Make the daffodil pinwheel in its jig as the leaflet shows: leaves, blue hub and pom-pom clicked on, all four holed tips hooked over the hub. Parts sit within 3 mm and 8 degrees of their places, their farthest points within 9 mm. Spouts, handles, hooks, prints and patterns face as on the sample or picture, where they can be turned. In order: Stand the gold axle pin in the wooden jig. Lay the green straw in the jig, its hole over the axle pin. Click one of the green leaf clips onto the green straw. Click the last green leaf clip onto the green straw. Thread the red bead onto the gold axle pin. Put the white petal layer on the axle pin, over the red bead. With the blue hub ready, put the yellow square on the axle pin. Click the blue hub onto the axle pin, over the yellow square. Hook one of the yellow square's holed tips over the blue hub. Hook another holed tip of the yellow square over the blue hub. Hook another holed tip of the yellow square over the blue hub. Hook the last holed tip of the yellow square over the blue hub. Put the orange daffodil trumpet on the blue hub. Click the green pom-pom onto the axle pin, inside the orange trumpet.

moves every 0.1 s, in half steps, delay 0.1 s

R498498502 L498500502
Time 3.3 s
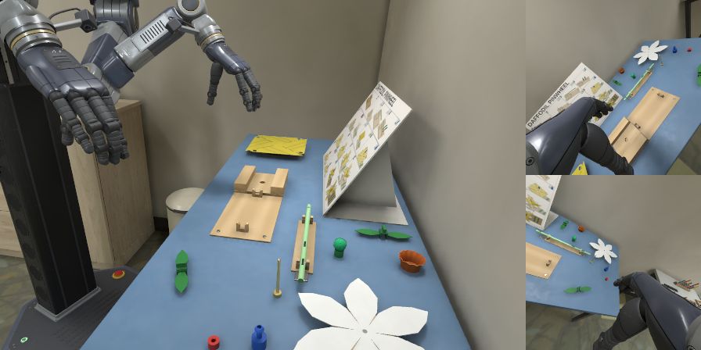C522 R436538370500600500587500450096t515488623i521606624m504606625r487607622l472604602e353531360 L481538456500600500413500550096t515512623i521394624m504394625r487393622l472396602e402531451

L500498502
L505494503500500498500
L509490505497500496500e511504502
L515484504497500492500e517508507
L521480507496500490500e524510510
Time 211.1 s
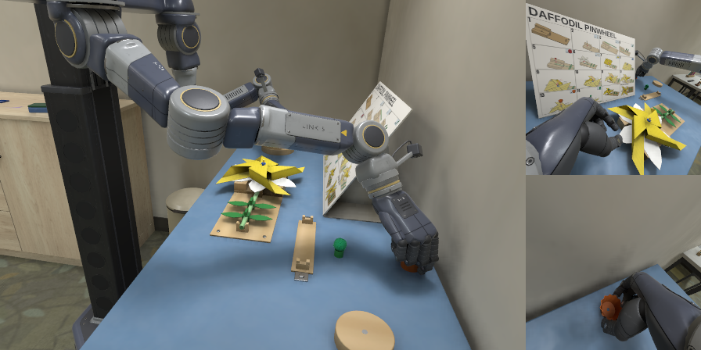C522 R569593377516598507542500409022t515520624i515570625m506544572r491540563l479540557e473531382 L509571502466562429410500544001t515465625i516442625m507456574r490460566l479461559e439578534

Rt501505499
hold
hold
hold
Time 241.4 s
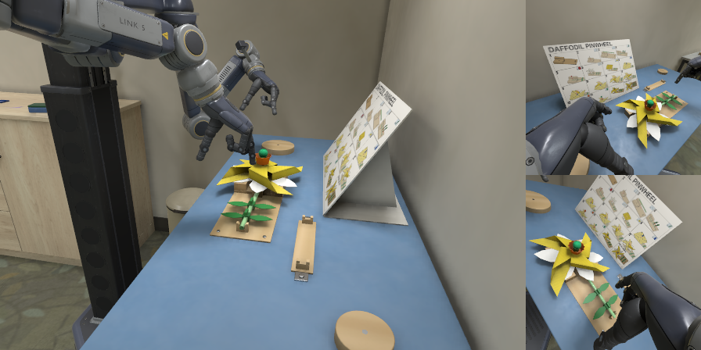C522 R484558418485599505597514522071t515488623i515605624m506544575r490540566l478539559e414488351 L499555516473579446410500544070t515512623i515399625m507456574r490460566l479461559e445575545

R513484481
R505492493502498500500
hold
R498500500
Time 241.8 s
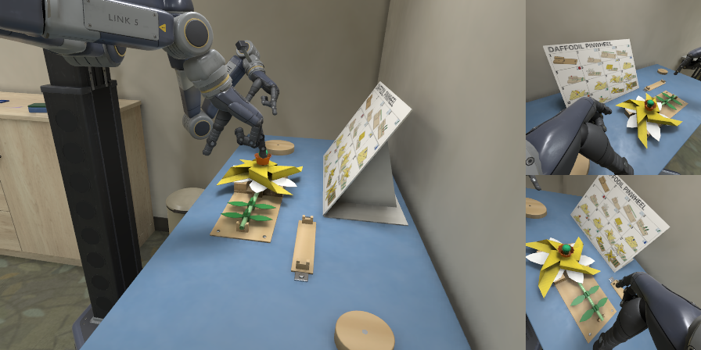C522 R487554414486599506596512524072t515488623i515605624m506544575r490540566l478539559e412489351 L499555516473579446410500544070t515512623i515399625m507456574r490460566l479461559e445575545

hold
hold
hold
hold
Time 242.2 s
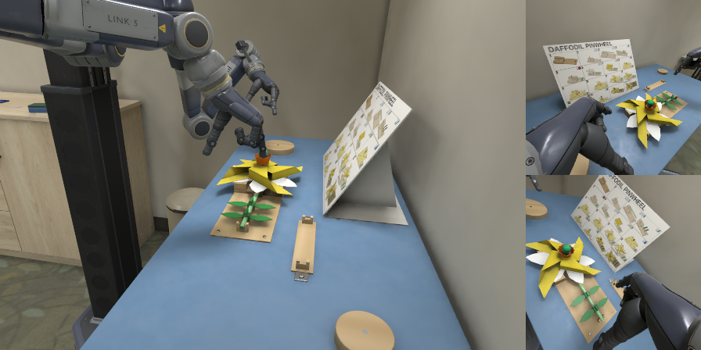C522 R487554414486599506596512524072t515488623i515605624m506544575r490540566l478539559e411489351 L499555516473579446410500544070t515512623i515399625m507456574r490460566l479461559e445575545

hold
hold
hold
hold
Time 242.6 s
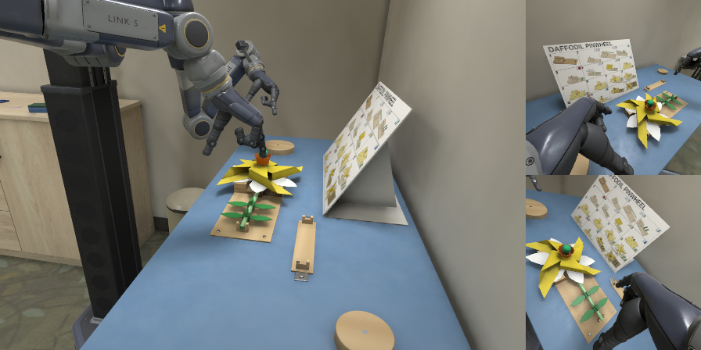C522 R487554414486599506596512524072t515488623i515605624m506544575r490540566l478539559e411489351 L499555516473579446410500544070t515512623i515399625m507456574r490460566l479461559e445575545

hold
hold
hold
hold
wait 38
done
